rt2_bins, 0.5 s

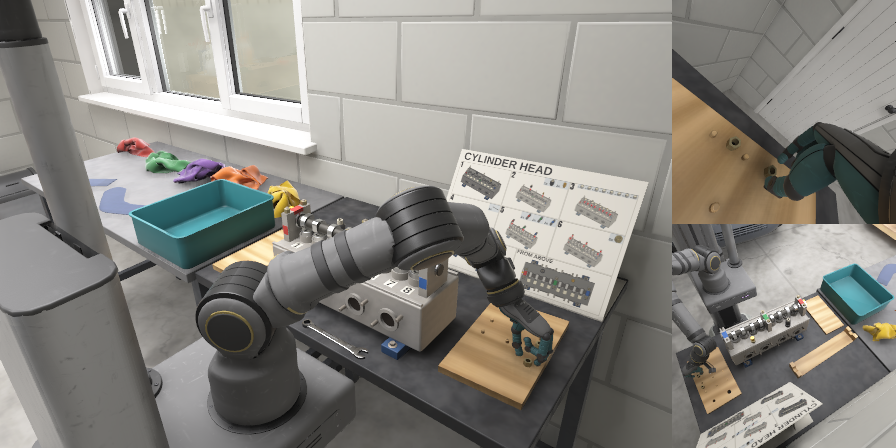R 470 -260 818, 0 1 -100, -12 -99 -1, 12, tips 13 22 105, 13 57 105, 5 36 62. Base. Camera -247 -466 1433, 66 61 -44, 66 -75 -5

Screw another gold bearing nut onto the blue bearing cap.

0 128 128 123 128 128 128 255 128 134 128 129 122 128 128 128 128 128 128 128
